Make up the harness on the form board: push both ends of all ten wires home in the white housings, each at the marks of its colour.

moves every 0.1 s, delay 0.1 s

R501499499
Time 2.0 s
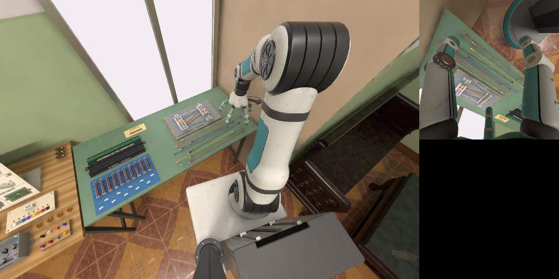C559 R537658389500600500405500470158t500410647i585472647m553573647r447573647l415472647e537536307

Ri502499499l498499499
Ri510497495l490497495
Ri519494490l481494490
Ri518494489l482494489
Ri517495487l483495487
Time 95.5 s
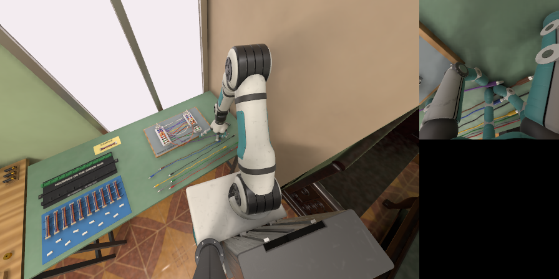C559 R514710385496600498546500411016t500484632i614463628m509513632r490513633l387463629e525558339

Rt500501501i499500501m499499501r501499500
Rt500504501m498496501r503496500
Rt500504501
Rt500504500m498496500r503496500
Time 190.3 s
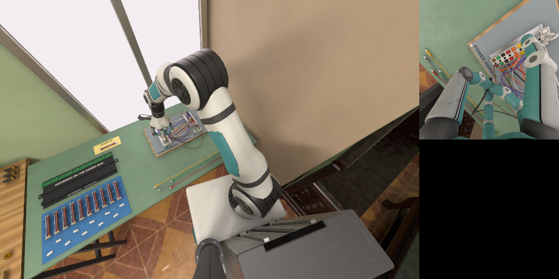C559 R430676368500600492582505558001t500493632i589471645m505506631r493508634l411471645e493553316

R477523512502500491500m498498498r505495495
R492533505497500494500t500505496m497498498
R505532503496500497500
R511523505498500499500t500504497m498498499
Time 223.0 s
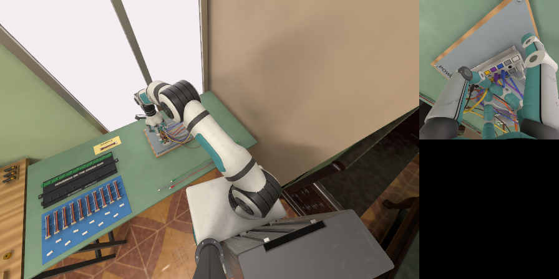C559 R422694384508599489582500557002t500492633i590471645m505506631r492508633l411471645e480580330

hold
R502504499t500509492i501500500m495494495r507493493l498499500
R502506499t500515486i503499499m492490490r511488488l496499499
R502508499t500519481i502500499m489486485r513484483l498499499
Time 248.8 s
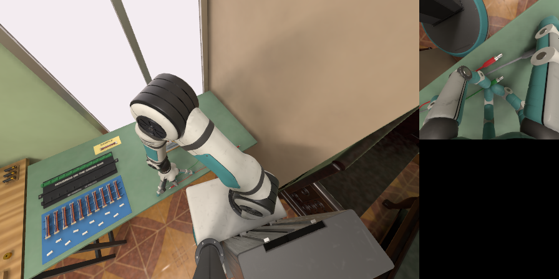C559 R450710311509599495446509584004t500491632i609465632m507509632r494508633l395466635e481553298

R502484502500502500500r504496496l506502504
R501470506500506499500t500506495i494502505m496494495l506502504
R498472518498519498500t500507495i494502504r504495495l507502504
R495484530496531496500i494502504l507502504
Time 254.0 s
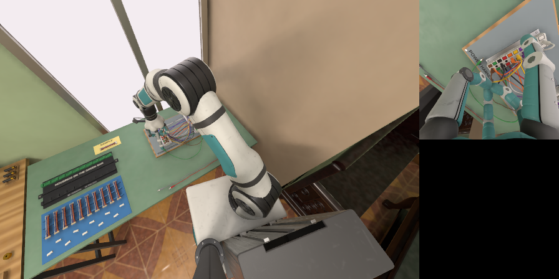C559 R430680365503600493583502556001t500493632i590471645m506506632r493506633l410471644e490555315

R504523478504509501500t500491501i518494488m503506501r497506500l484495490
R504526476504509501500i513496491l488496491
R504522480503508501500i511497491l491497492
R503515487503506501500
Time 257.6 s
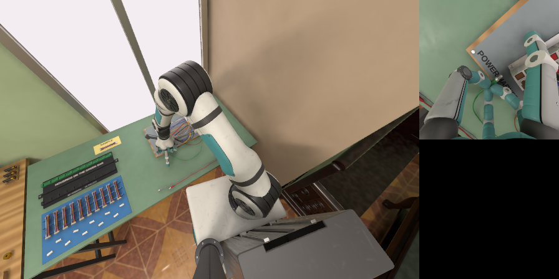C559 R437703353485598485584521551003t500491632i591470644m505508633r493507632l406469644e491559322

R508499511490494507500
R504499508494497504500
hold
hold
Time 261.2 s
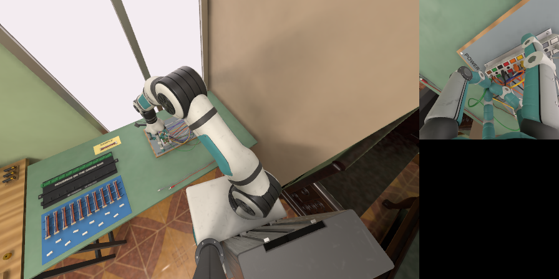C559 R430690367508599489582500557002t500491633i590471645m505506632r492508633l411471645e485564321

hold
hold
hold
R501499500
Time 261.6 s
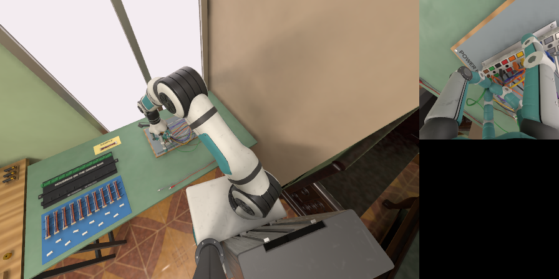C559 R431691367508599489582500557002t500491633i590471645m505506632r492508633l411471645e485564322

hold
R501501500
R500505502
R499508503
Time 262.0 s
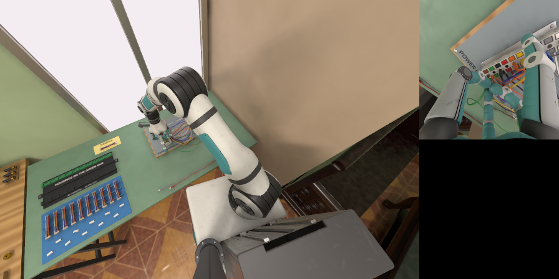C559 R431692368508599489582500557002t500491633i589471645m505506632r492508633l411471645e485565322

R499508502
R499507501
R500505501
R501504502
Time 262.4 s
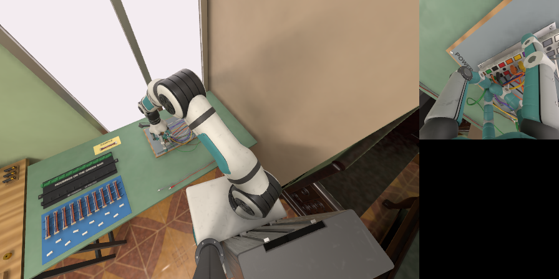C559 R430694369508599489582500557002t500491633i590471645m505506631r492508633l411471645e483567323

R501503502
R501503502
hold
hold
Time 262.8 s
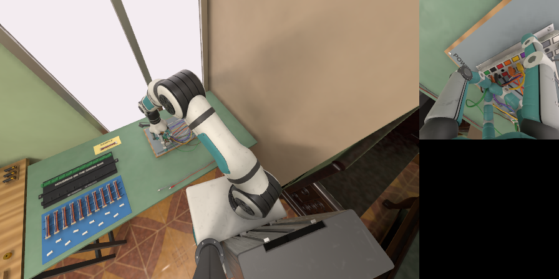C559 R430694370508599489582500557002t500491633i590471645m505505631r492508633l411471645e483568324

hold
hold
hold
hold
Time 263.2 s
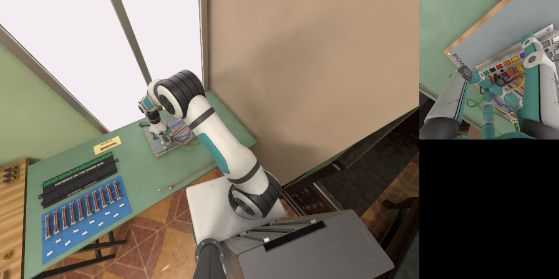C559 R430695370508599489582500557002t500491633i589471645m505505631r492508633l411471645e484568324

hold
hold
hold
hold
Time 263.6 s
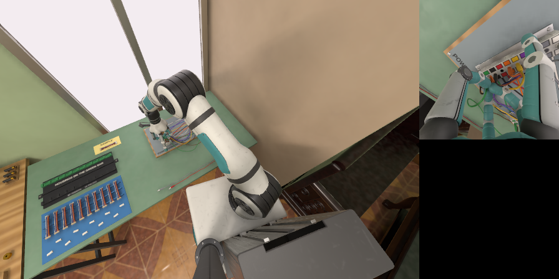C559 R430695370508599489582500557002t500491633i589471645m505505631r492509633l411471645e484568324

hold
hold
hold
hold
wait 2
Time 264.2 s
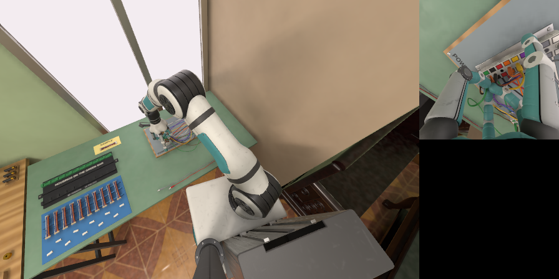C559 R430695370508599489582500557002t500491633i589471645m505505631r492509633l411471645e484568324

hold
hold
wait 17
R501503499
R501505499t500511490i503499499m493493493r509490491l497499498
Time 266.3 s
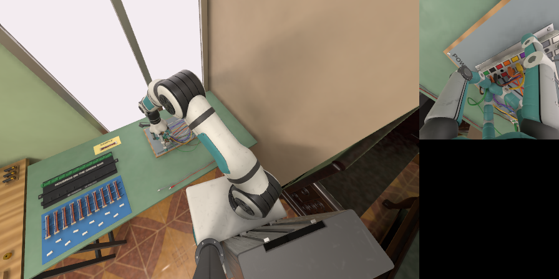C559 R430695370508599489582500557002t500491633i589471645m505505631r492509633l411471645e483568324

R501507499t500517484i503499498m490488487r512485485
R502509498t500519481i501500499m489486485r513484483l499500499
R502510498i499500500
R502512498i498501501l502500501
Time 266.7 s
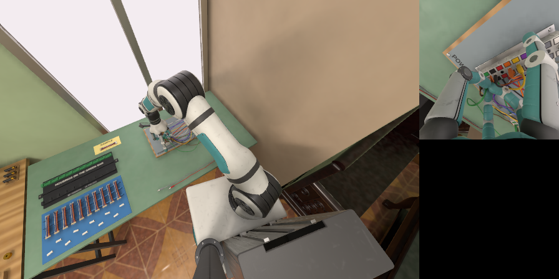C559 R430696370508599489582500557002t500491633i591470644m505504630r491508633l409471644e483569325

R502513499
R503514499
hold
Rm491489489l501501501
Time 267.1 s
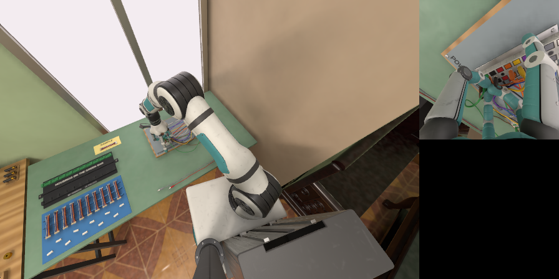C559 R430698370507599489582500557001t500491633i590471645m503504628r491509633l410470645e482570325

hold
hold
hold
hold
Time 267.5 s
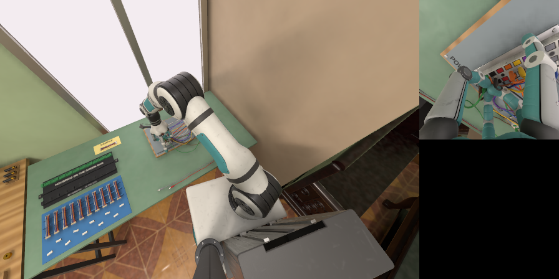C559 R430698370507599489582500557001t500491633i590471645m503504628r491509633l411471645e482570325

hold
hold
hold
hold
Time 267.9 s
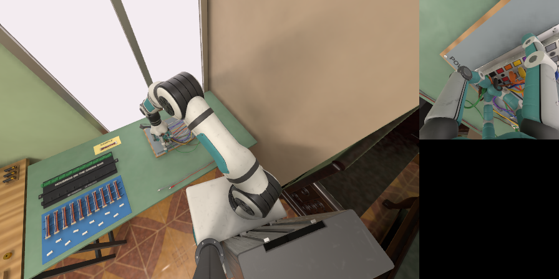C559 R430698370507599489582500557001t500491633i590471645m503504628r491509633l411471646e482570325

hold
hold
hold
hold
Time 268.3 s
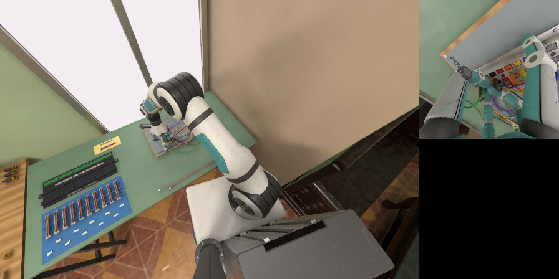C559 R430698370508599489582500557001t500491633i590471645m503504627r491509633l411471646e482570325

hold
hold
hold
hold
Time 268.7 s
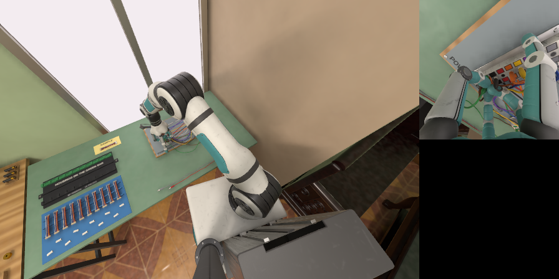C559 R430698370508599489582500557001t500491633i590471645m503504627r491509633l411471646e482570325

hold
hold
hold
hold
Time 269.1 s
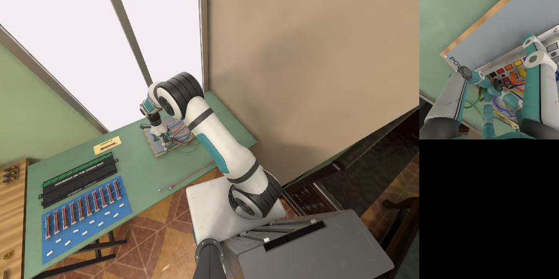C559 R430698370508599489582500557001t500491633i590471645m503504627r491509633l411471646e482570325

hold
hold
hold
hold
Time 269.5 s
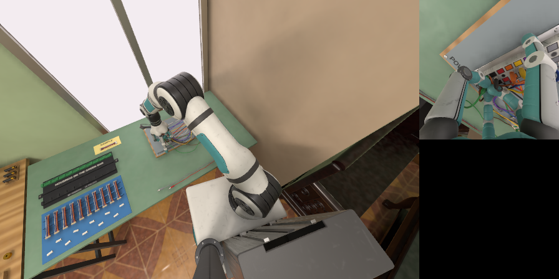C559 R430699370508599489582500557001t500491633i590471645m503504627r491509633l411471646e482570325

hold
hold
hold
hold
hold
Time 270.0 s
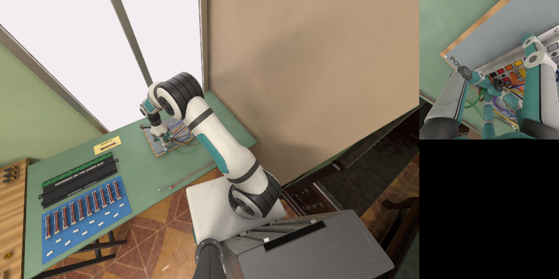C559 R430699370508599489582500557001t500491633i590471645m503504627r491509633l411471646e482570325

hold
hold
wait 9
R501501500m492489491l499500499
R500497501t500514487i506498497m495493495r511488488l493497496
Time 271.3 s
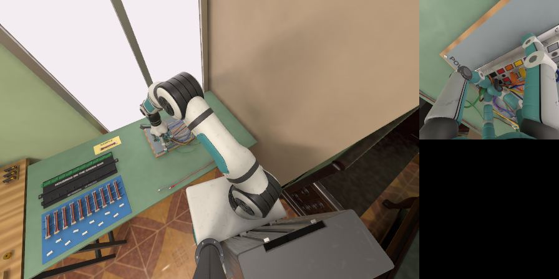C559 R430698370508599488582500557001t500491633i590471645m503503628r492508633l411471645e482570325

Rt500504495i515495491m500501502r505496495l485495491
R501497500t500497499i515495491m504506505r501501499l484495490
R501494498t500497499i513496491m505507505r501502499l487496491
R502490497t500497500i511496491m505508505l489496491
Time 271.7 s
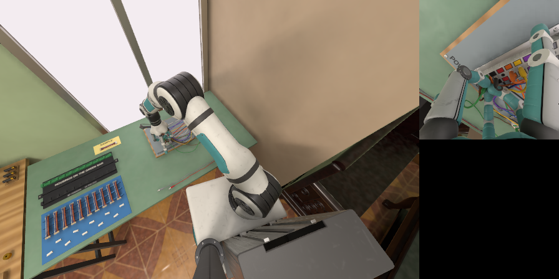C559 R430697370508599489582500557005t500489632i605466636m505506630r492510634l395466636e483569324

R503488496m504507504
R503489496m502503501
R502494497m500499500
Rm499498499l499500499
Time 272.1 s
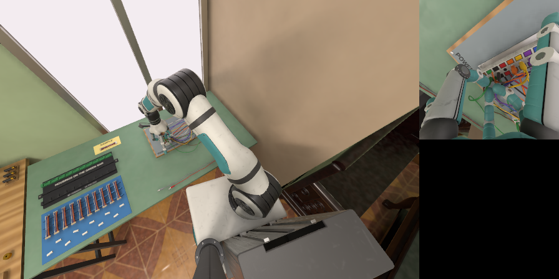C559 R431693368508599489582500557011t500487633i613463629m508512633r493510633l388463630e484566323

R501499499
hold
hold
R503500499
R504501498t500502500m499498500r501498500
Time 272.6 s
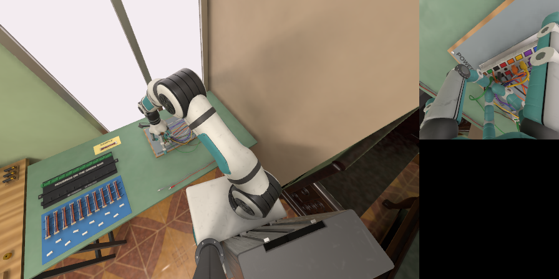C559 R431694368508599489582500557010t500487633i613463629m508510633r493510633l387463629e484566322

Rt500505500m497496500r503496500
Rt500505500m496496500r503496500
Rt500505500m496495500r503496500
Rt500501500m498499499r505495502
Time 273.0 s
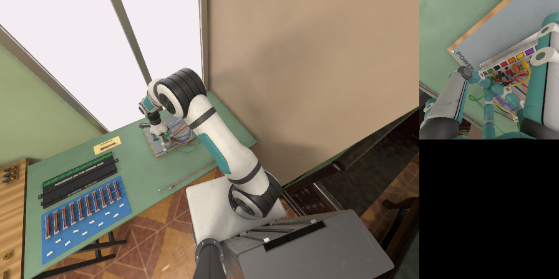C559 R431694368508599489582500557003t500491634i613463629m507508635r494507634l387463629e484566322

Rt500500499r505494500
Rt500502498m497497497r502498497
Rt500506496i499500501m496495496r503497495l502501502
Rt500508495i496501504m495494495r504496494l505502504
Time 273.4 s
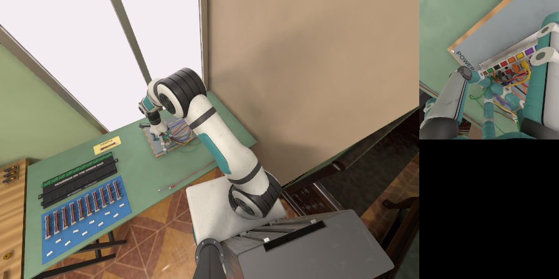C559 R431694368508599489582500557002t500490634i613463629m506508634r495505635l388463629e484566322

Rt500509493i493503506m494492493r506494493l506502505
R501500500i493503506l506502505
R500500503i494502505l506502505
R500500504i494502505l506502505
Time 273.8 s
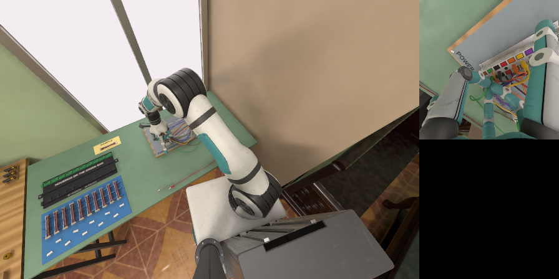C559 R431694369508599489582500557001t500491634i605466636m506508634r495505635l395466635e484566323

Ri494502504l506502504
Rl506502504
Ri497501502l507502504
Ri495502503l507502504
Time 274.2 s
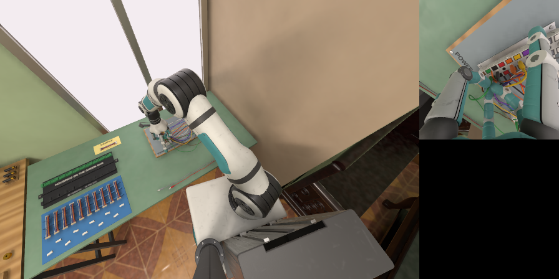C559 R431694369508599489582500557001t500491633i599468640m505508634r495506635l402468640e484567323

R501501500t500513489i496501502m492489489r508490489l506502503
R501503500t500519483i498500501m489484483r512485483l503501502
R502505500t500521480i498501501m487482481r513483480l502501501
R502508499i497501502m487482480l502501501
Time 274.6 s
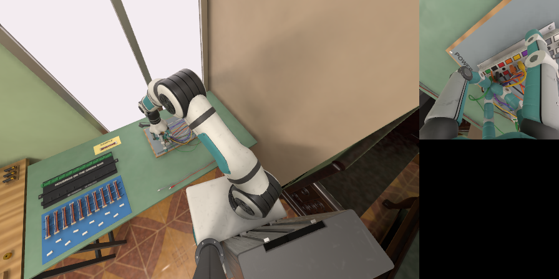C559 R431694370508599489582500557001t500491633i595469642m505508634r495506635l407470643e484567323

R502510498l503501501
R502512498i497501501m487481480
R503514498
R503514498
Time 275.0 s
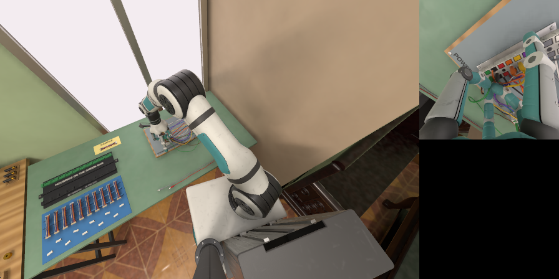C559 R430695370508599489582500557001t500492632i591471644m506509635r495506635l410471644e483568324

R503514498i498501501r513482479l500500501
hold
hold
hold
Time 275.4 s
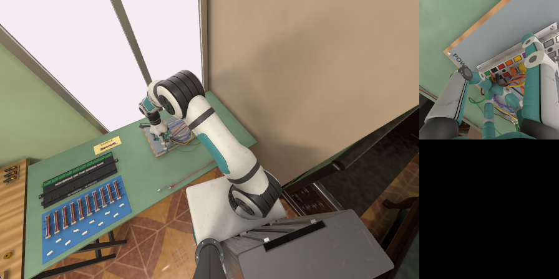C559 R430696370508599490582500557002t500493631i589471645m506509635r495507635l410471645e483568324

hold
R503511498t500518485m487481480r513482480l500500499
R503510498t500512491i507497496m491486486r509488486l493498496
R503508498t500500498i513495492m498496494r501499494l487495492
R503505498t500492502i517494489m503503498r496506498l482494489
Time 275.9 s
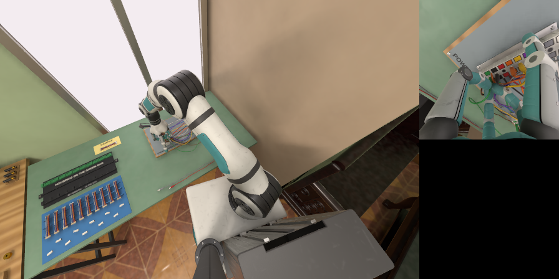C559 R431696369508599489582500557003t500492629i598468640m506510633r494507633l401468640e483568324

Rt500490503i516495489m504504498r496506498l485495489
Rt500491504i512496491m505505501r496507500l489497491
Rt500497501r498503500l496499496
hold
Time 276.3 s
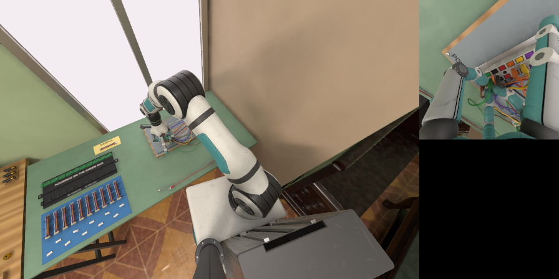C559 R431697369508599489582500557017t500483633i612463630m510513632r490513632l391465633e483568324

Rt500501500r500500501l496499496
Rm500500501l498499498
R501490499501500501500m499499500
R501474499504500503500
R505459498507501505500l496499496
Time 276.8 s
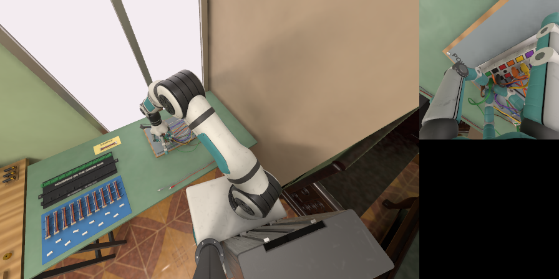C559 R432694369507599490582500557017t500484633i612463630m510514633r490513633l392465633e486564321

R511452497508504505500
R526461496506512504500
R547481493503522502500
R562496491501529500500
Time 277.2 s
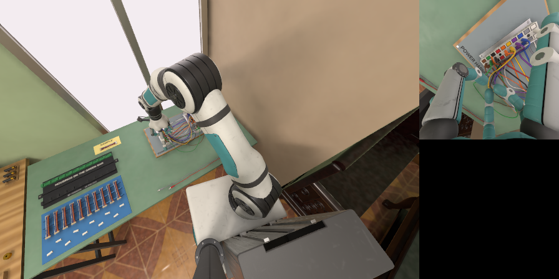C559 R439677368500600500589500546017t500484633i612463630m510513633r490513633l392465633e498548313

R566501490500531500500
R566502490500531500500
R566502490500530499500
R566502490500530499500
